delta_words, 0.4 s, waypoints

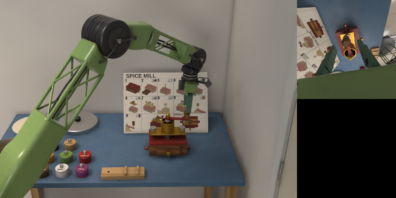R 165 788 1442, -4 100 0, 6 0 -100, 61. Base. Camera 1002, 0 46 89, 100 1 0

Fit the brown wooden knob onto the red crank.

R left 55 up 61 near 29 tipright 1 open 9 B500500500
